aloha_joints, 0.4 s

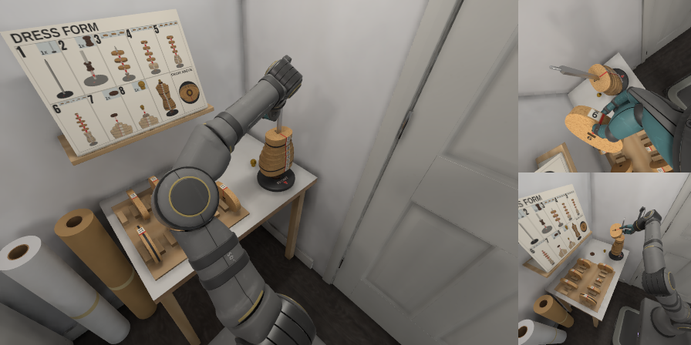R joints -11 48 -100 85 81 76 88, 465 -362 379, 95 -10 -29, -30 -39 -87, 7, tips 13 27 104, 14 54 105, 5 38 53. Torso joints 438. Base. Camera -1 99 717, 52 -52 -67, -71 -71 0
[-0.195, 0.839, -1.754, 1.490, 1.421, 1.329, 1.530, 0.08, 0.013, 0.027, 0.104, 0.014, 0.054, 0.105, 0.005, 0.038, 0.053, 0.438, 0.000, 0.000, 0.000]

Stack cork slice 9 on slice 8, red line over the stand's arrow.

[0.240, 0.778, -1.555, 1.106, 1.549, 1.401, 1.967, 0.00, 0.014, 0.038, 0.100, 0.015, 0.043, 0.101, 0.005, 0.038, 0.053, 0.438, 0.000, 0.000, 0.000]
